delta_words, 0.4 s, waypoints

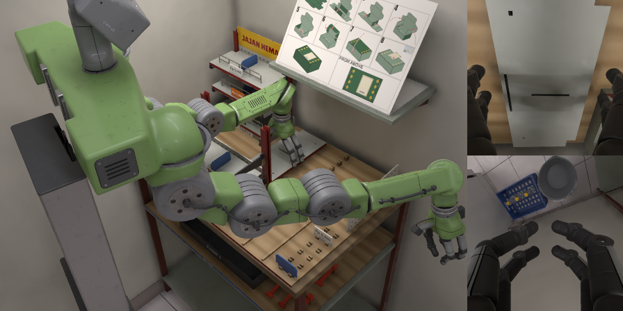R 479 1076 849, 18 98 -10, -32 16 93, 15, tips 18 -15 146, 18 16 147, -18 16 147, -18 -16 146. L 93 1157 1388, -2 100 2, -68 -3 74, 126, tips 18 81 142, 18 -80 143, -18 -80 143, -18 80 143. Base. Camera 2062, -4 64 77, 100 6 0

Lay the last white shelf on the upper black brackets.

R away 1 open 1t500500500i500500500m500500500r500500500 L left 1 down 26 away 1 tipaway 0t500499500i500500500m500501501r500500500 B500500500
